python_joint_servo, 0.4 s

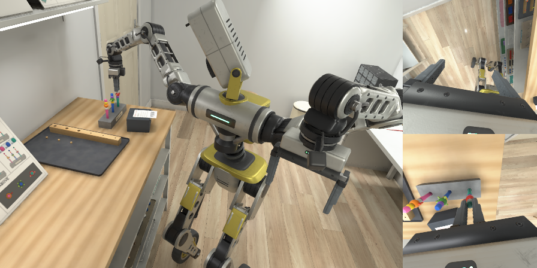R joints 22 133 -102 70 -15 61 142, -33 -715 144, 0 0 -100, -80 -60 0, 13. L joints -15 133 35 86 132 -104 21, 384 348 374, 0 0 -100, 0 -100 0, 110. Torso joints 348. Base. Camera 859 404 742, -72 -46 -52, -58 81 10
right.servo_j([0.381, 2.317, -1.774, 1.223, -0.267, 1.064, 2.486])
right.gripper.move(0.013)
left.servo_j([-0.259, 2.323, 0.609, 1.508, 2.298, -1.807, 0.362])
left.gripper.move(0.110)
torso.move(0.348)
base.move(0.000, 0.000, 0.000)

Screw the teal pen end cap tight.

right.servo_j([0.475, 2.335, -1.744, 1.228, -0.397, 1.087, 2.224])
right.gripper.move(0.023)
